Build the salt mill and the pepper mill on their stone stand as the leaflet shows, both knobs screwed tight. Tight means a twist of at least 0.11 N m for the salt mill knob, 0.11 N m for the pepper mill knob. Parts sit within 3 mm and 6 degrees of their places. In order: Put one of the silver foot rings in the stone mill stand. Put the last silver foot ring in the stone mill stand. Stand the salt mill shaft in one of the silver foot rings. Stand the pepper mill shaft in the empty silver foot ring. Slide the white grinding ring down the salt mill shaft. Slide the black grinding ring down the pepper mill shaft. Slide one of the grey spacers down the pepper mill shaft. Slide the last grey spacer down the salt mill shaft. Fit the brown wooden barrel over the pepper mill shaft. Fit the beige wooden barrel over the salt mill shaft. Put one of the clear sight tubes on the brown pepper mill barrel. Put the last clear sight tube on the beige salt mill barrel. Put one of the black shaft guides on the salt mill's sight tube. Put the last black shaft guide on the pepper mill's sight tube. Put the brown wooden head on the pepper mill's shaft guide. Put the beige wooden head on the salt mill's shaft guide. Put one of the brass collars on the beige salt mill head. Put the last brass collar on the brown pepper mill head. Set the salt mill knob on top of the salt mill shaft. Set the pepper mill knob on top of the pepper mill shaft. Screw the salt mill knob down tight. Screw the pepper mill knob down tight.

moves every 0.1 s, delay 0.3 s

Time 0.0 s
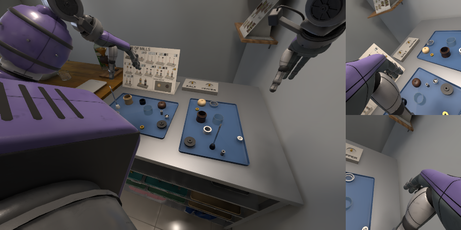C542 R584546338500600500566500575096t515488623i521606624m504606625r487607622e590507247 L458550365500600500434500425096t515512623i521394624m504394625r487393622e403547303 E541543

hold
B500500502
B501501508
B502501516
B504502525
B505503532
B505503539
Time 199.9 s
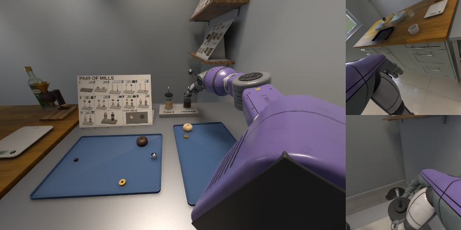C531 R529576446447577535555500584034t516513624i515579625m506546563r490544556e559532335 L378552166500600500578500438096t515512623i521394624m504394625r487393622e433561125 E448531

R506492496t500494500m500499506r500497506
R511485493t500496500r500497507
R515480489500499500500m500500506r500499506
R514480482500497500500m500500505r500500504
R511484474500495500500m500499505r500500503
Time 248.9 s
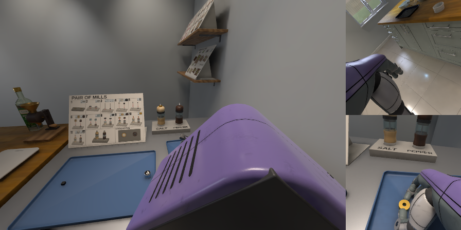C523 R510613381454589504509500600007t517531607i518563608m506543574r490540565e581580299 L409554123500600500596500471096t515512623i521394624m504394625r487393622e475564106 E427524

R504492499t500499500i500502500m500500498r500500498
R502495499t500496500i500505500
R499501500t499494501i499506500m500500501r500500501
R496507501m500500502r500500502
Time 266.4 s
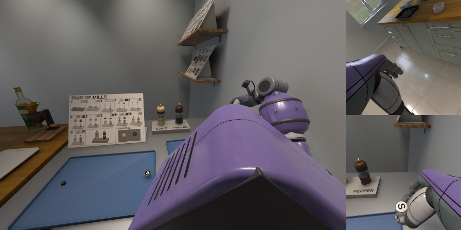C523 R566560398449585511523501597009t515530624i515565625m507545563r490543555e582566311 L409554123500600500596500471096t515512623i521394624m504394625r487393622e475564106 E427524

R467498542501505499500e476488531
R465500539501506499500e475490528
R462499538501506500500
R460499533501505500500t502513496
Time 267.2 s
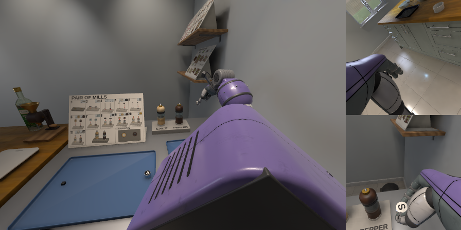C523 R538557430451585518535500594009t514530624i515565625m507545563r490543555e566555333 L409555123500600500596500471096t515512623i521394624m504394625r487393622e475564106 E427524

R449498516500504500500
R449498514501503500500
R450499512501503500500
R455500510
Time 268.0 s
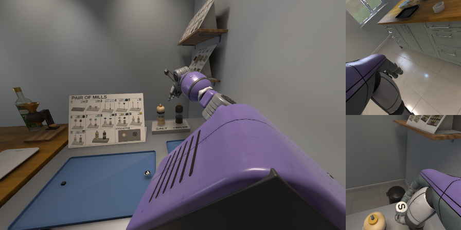C523 R497557445453585523544500590009t514530624i515565625m507545563r490543555e542539346 L409555123500600500596500471096t515512623i521394624m504394625r487393622e475564106 E427524

R491504502
R496502501
hold
hold
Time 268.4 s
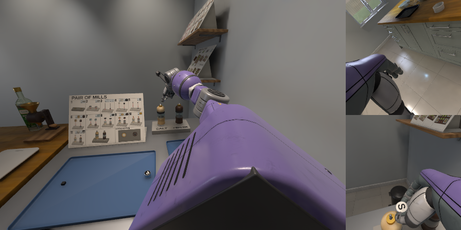C523 R487559447453585523544500590009t514530624i515565625m507545563r490543555e533534347 L409555123500600500596500471096t515512623i521394624m504394625r487393622e475564106 E427524

R496500501499500501500
R491501501
R489502501499500501500
R490503501498500501500
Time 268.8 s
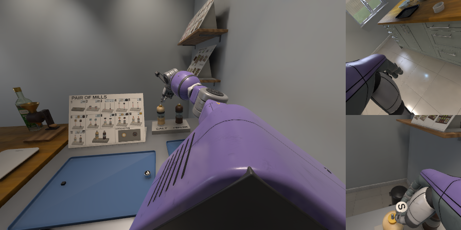C523 R487559447453585523544500590009t514530624i515565625m507545563r490543555e532534347 L409554123500600500596500471096t515512623i521394624m504394625r487393622e475564106 E427524

R493503501
R497504501
R499506500
R499506500
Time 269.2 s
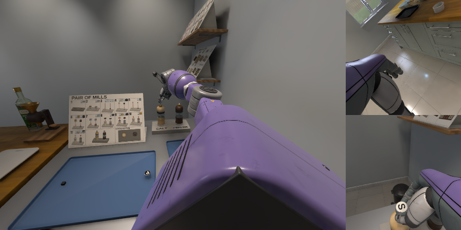C523 R482560448452585521544503590009t514530624i515565625m507545563r490543555e527532348 L409555123500600500596500471096t515512623i521394624m504394625r487393622e475564106 E427524

R500506500
R500505500
hold
hold
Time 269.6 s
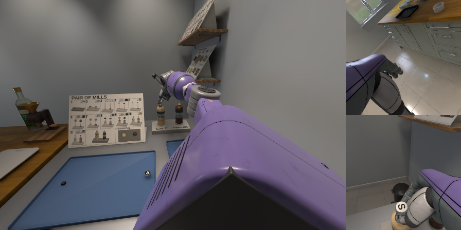C523 R482563448452585521544503590009t514530624i515565625m507545563r490543555e527532348 L409555123500600500596500471096t515512623i521394624m504394625r487393622e475564106 E427524

hold
R500500500500505501500
R500500499500512501500
R499500498500519500500
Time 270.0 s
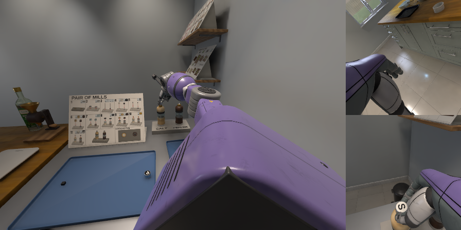C523 R482563448452585521544503590009t514530624i515565625m507545563r490543555e528533348 L409554123500600500596500471096t515512623i521394624m504394625r487393622e475564106 E427524

R498500498500524500500e482498501 Le500500500
R497500498500526500500
R497500498500526499500t503513496i502488497
R498500499500521499500
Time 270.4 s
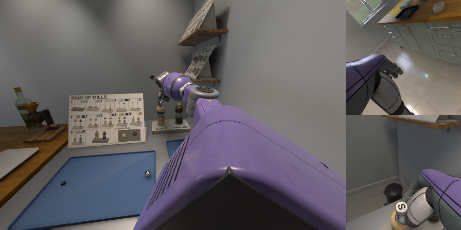C523 R482563448458584533566504575009t514530624i515565625m507545563r490543555e524532348 L409554123500600500596500471096t515512623i521394624m504394625r487393622e475564106 E427524

R498500499500515500500
R500500499500509500500
hold
hold
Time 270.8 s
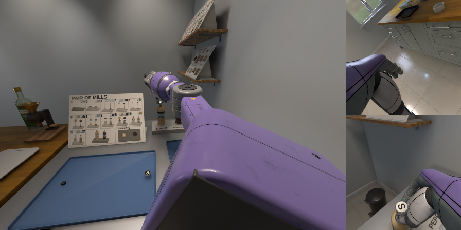C523 R482563447470584544586504551009t514531624i515565625m507545563r490543555e511530347 L409554123500600500596500471096t515512623i521394624m504394625r487393622e475564106 E427524

Rt502510497i501490497
Rt501503499i501497499
Rt500499500i500501500
Rt500499500i500502500
Rt500499500i500502500
R500499500t500498500i500502500
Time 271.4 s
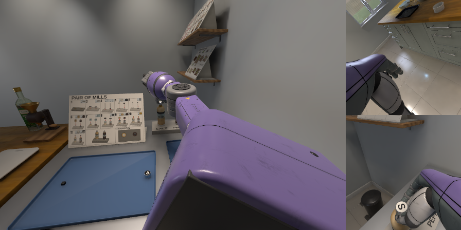C523 R482563447472585545587503549012t514529624i516566625m507545563r490543555e509530347 L409554123500600500596500471096t515512623i521394624m504394625r487393622e475564106 E427524

R501495498500499500500t500493500i500505500m500499502r500499502
R503491495i500505500m500499505r500499505
R506486493t501494500m500498507r500497506
R507484491m500499507r500498506
R508488486m499500506r500499505
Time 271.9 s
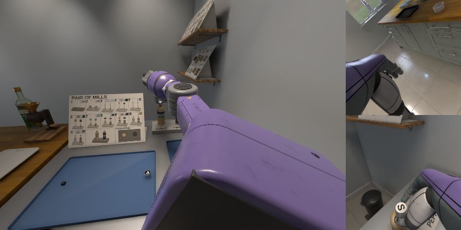C523 R482561446471585545587503550019t514524624i515571625m507544565r490542557e512529347 L409554123500600500596500471096t515512623i521394624m504394625r487393622e475564106 E427524

R509495481499499500500r500500504
R511500471500495500500r500500503
R512504462500492500500m500500501
R510509458500487501500
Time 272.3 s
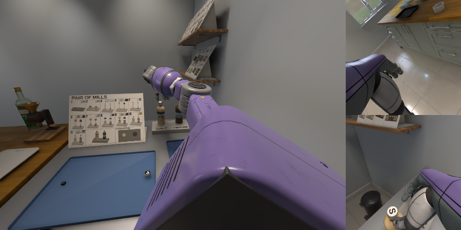C523 R486556441471585545587503550022t515521624i515573625m506543573r490540564e523530348 L409555123500600500596500471096t515512623i521394624m504394625r487393622e475564106 E427524

R505513458500483501500m500500501
R502515463500481500500e540526486
R501515467500481500500e535523484
R501514469500480500500e531524483
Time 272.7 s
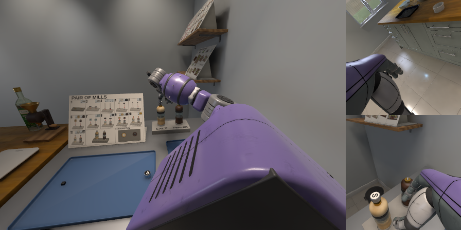C523 R489560423463584540576503565022t515521624i516573625m506543574r490540566e545543344 L409554123500600500596500471096t515512623i521394624m504394625r487393622e475564106 E427524

R501513470500480501500e528523482
R501514470500480501500e526521481
R501514470500480501500e526519479
R501514470501481501500
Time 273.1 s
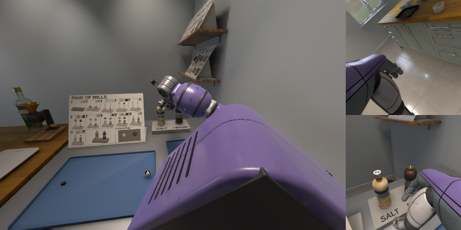C523 R489565411454583531558502581022t515521624i516573625m506543574r490540566e555550339 L409554123500600500596500471096t515512623i521394624m504394625r487393622e475564106 E427524

R500513471500481501500
R500513471500481501500
R501513471500481501500
R501513471500481501500
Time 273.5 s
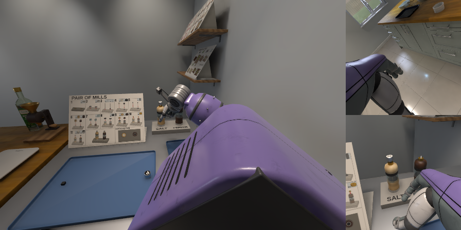C523 R489571397446583518533501594022t515521624i516573625m506543574r490540566e566559331 L409555123500600500596500471096t515512623i521394624m504394625r487393622e475564106 E427524

R500513471500480501500e516509479
R500513471500480501500e515508479
R500513470500481501500e513507480
R500514470500481502500
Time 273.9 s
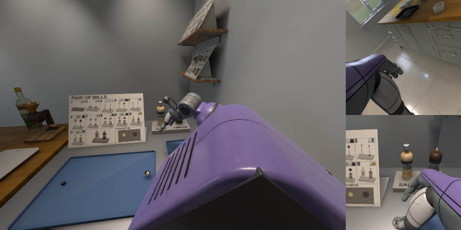C523 R489576384443582502505501600022t515521624i516573625m506543574r490540566e574566321 L409555123500600500596500471096t515512623i521394624m504394625r487393622e475564106 E427524

R500514471499481502500
R500515468499481501500
R498517465500481501500
R496520465500484501500
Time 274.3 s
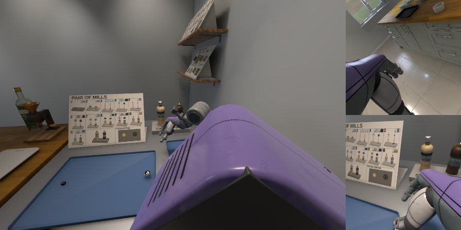C523 R489582369443581484473500596022t515521624i516573625m506543574r490540566e581570311 L409554123500600500596500471096t515512623i521394624m504394625r487393622e475564106 E427524

R493522468499488501500
R491522475499492500500
R490520483500495500500
R492515490
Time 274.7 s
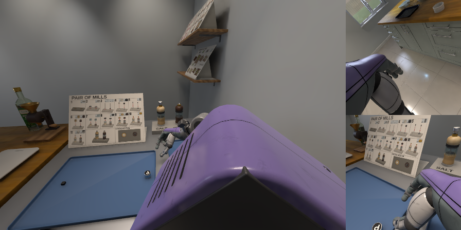C523 R488590355447580472453499588022t515521624i516573625m506543574r490540566e583572305 L409554123500600500596500471096t515512623i521394624m504394625r487393622e475564106 E427524

R495509495
R497504498
R499501500
hold
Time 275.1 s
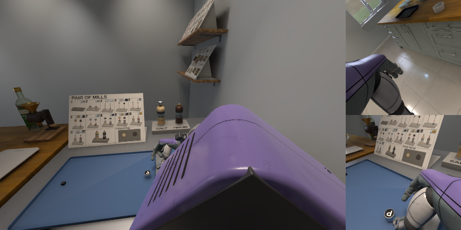C523 R484597348449580469448500585022t515521624i516573625m506543574r490540566e583576301 L409554123500600500596500471096t515512623i521394624m504394625r487393622e475564106 E427524

hold
R498503499
R494508498
R490513496499500500500
R487517495
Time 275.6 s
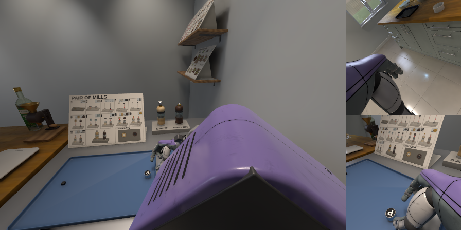C523 R484598348449580469448500585022t515521624i516573625m506543574r490540566e583576301 L409554123500600500596500471096t515512623i521394624m504394625r487393622e475564106 E427524

R488517494
R490515494
R493510496
R496506498
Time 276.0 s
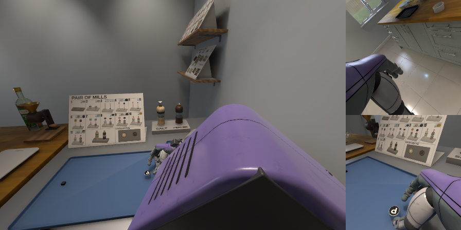C523 R479604346449580468448501585022t515521624i516573625m506543574r490540566e580579302 L409554123500600500596500471096t515512623i521394624m504394625r487393622e475564106 E427524

hold
hold
hold
Rt500505500i499496500
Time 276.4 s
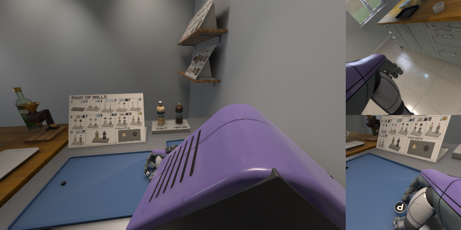C523 R477608345449580468448500585022t515521624i516573625m506543574r490540566e579581302 L409554123500600500596500471096t515512623i521394624m504394625r487393622e475564106 E427524

Rt500511500i500490500
Rt500511500i500490500
Rt500501500i500497500
Rt500504499i500496499m500500499r500500499
Rt501509497i501491497m500500497r500500497
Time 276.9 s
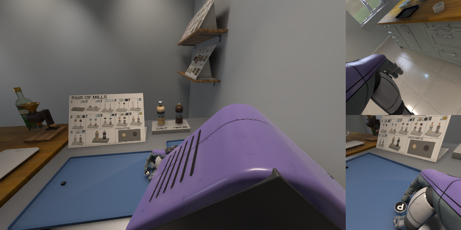C523 R477608345449580468448500585013t515527624i515567625m506543574r490540566e579581302 L409554123500600500596500471096t515512623i521394624m504394625r487393622e475564106 E427524

Rt502514496i502487496
Rm500500497r500500497
Rt501513497i502487497m500500497r500500497
Rt501512497m500500497
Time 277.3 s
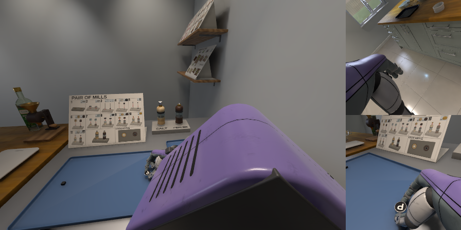C523 R477608345449580468448501585010t515529624i515565625m506543572r490540564e579581302 L409554123500600500596500471096t515512623i521394624m504394625r487393622e475564106 E427524

Rm500500497r500500497
R500499500m500500497r500500497
R500494500
R500490500m500500497r500501498
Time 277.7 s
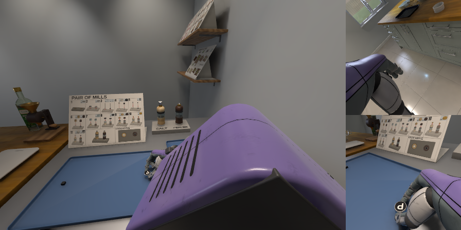C523 R477608345449580468448500585009t515530624i516565625m506544569r490540561e579581302 L409554123500600500596500471096t515512623i521394624m504394625r487393622e475564106 E427524

R500488500
R501488503
R505488511500501500500m500501498r500501499
R509488520
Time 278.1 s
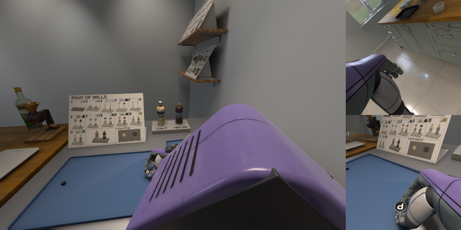C523 R477606345448580468448500585009t515530624i516565625m506544566r490540558e579580303 L409554123500600500596500471096t515512623i521394624m504394625r487393622e475564106 E427524

R514485530500503500500
R517482538500505500500r499501499
R520480543500508500500
R521480546500511500500e499489512
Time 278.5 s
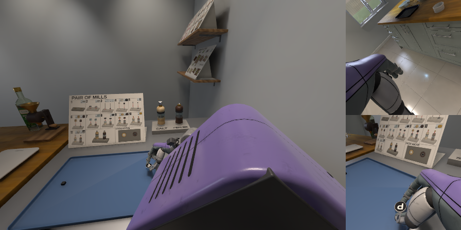C523 R479600349448580469449501586010t515530624i516565625m506544563r490542557e580578305 L409554123500600500596500471096t515512623i521394624m504394625r487393622e475564106 E427524

R521480546500514500500
R521480546501515500500
R521480544501516500500
R521480545500517500500
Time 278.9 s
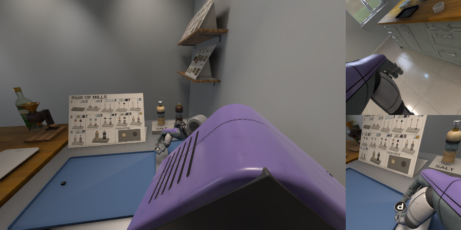C523 R487592367445579474458501591010t515530624i516565625m506545563r489543556e579574310 L409554123500600500596500471096t515512623i521394624m504394625r487393622e475564106 E427524

R520480544500516500500
R521479546501516499500
R521480546501516499500
R520480545500517500500e490483519
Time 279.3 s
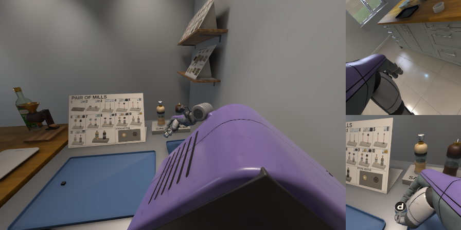C523 R496584387440579487480501598010t515530624i516565625m506545563r489543556e577570316 L409554123500600500596500471096t515512623i521394624m504394625r487393622e475564106 E427524

R520480545500517500500e489483518
R521480546501516499500t503512497e486483519
R520480545501516499500e484482519
R520480546501516500500e482479520
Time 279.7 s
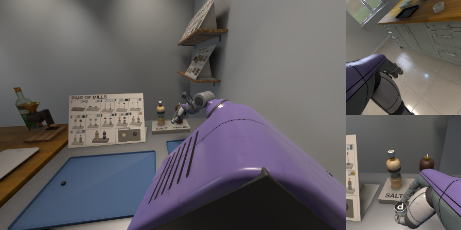C523 R505575407439579501504501600010t515530624i516565625m506545563r489543556e573564323 L409554123500600500596500471096t515512623i521394624m504394625r487393622e475564106 E427524

R519481544501514500500
R519481544501511499500
R516483541501508499500
R512487537501506499500
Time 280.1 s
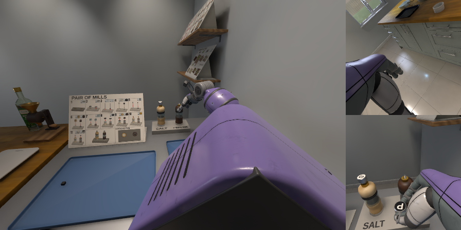C523 R515565430441579517529501596010t516530624i516565625m506545563r489543556e563553335 L409555123500600500596500471096t515512623i521394624m504394625r487393622e475564106 E427524

R506493529
R500497523501502499500
R497501514
R495503506
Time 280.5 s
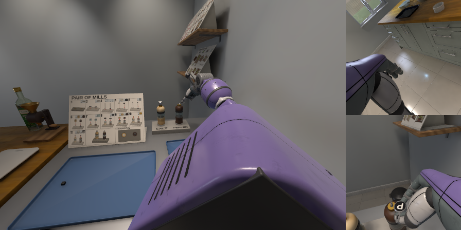C523 R521559447443579523538501592010t516530624i516565625m506545563r489543556e549543343 L409554123500600500596500471096t515512623i521394624m504394625r487393622e475564106 E427524

R497503502
hold
hold
R495500500501501500500
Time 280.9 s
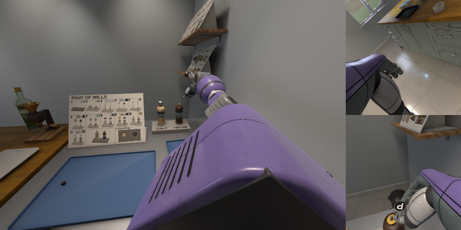C523 R520559452444580524540501592010t516530624i516565625m506545563r489543556e544539345 L409554123500600500596500471096t515512623i521394624m504394625r487393622e475564106 E427524

R490501500503500499500t500512497
R489501499503500499500
R490502499502500499500
R493504499502500500500
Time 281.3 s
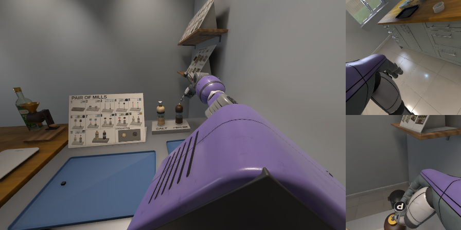C523 R518559452445579525540499592010t516530624i516565625m506545563r489543556e545540345 L409554123500600500596500471096t515512623i521394624m504394625r487393622e475564106 E427524

R496505499
R498506500
R499506500
R500506500
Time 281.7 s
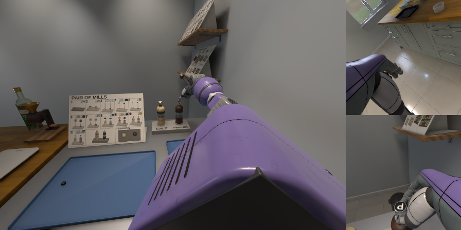C523 R515560452446579528540496592010t515530624i516565625m506545563r489543556e547542344 L409554123500600500596500471096t515512623i521394624m504394625r487393622e475564106 E427524

R501505500
R500503500
R500501500
hold
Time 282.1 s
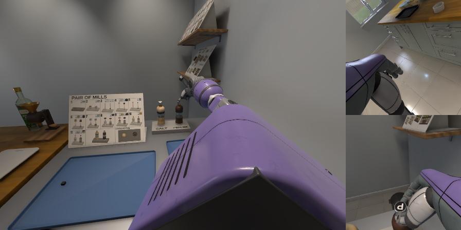C523 R514563452445579528540495592010t515530624i516565625m506545563r489543556e547543344 L409554123500600500596500471096t515512623i521394624m504394625r487393622e475564106 E427524

hold
hold
R500500499500505500500
R499500499500512500500
R498500498500519500500
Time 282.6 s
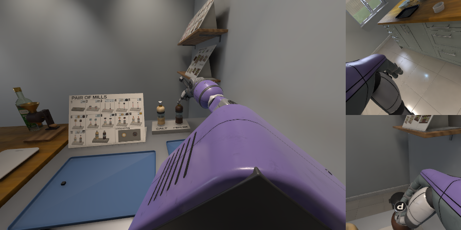C523 R514564452445579528540496592010t515530624i516565625m506545563r489543556e547543344 L409554123500600500596500471096t515512623i521394624m504394625r487393622e475564106 E427524

R497500498500524500500
R497500498500527500500
R497500498500527500500
R497500498500527500500t503512497
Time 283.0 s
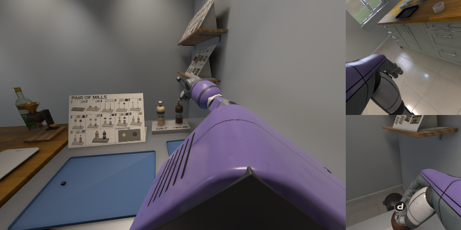C523 R514564451452579538558496581010t515530624i516565625m506545563r489543556e548543343 L409554123500600500596500471096t515512623i521394624m504394625r487393622e475564106 E427524

R497500499500527499500
R496500499499527499500
R496500499499525500500
R498500499500517500500
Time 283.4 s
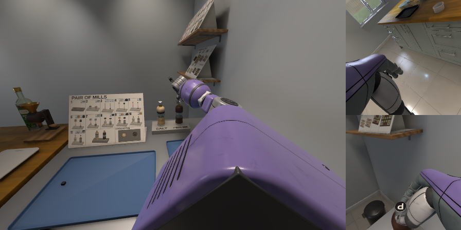C523 R513564451471579554585496552009t515530624i516565625m506545563r489543556e539539346 L409554123500600500596500471096t515512623i521394624m504394625r487393622e475564106 E427524

R499500499500510500500
R500500499500506500500t502509497i501489496
R499500500500504499500t501505499i500493498
R499500500500504499500t501503499i500495498m500500501
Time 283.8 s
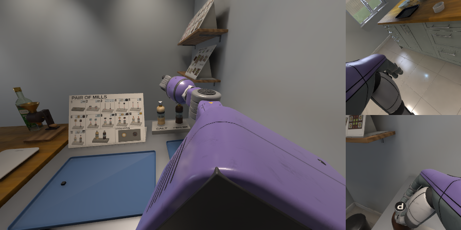C523 R513564451487579560597496526010t515530624i516565625m506545563r489543556e528534348 L409554123500600500596500471096t515512623i521394624m504394625r487393622e476564106 E427524

R499500500500504500500t501504499r501500501
Rm500500502
R500500500500501500500i501495499r500500502
hold
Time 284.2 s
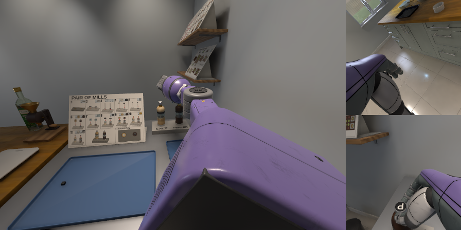C523 R513564451493579561598495518011t516529624i515565625m506545563r489543556e521533348 L409554123500600500596500471096t515512623i521394624m504394625r487393622e475564106 E427524

hold
E501500
E514498
E539495
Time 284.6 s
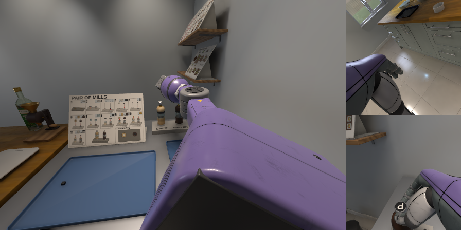C523 R513564451494579561599496516011t516529624i515565625m506544565r489543558e520532348 L409554123500600500596500471096t515512623i521394624m504394625r487393622e475564106 E427524

E570492
E602489
E628486
E648483
E657482
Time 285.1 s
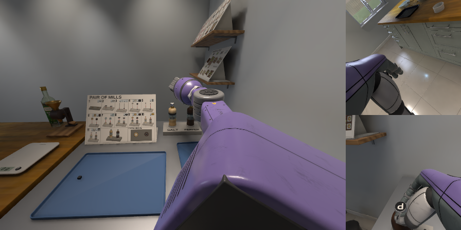C522 R554564445505579561600496498011t516529624i515565625m506544565r489543558e542533343 L392555142500600500589500454096t515512623i521394624m504394625r487393622e454565113 E437522

E658482
E647483
E629485
E600489
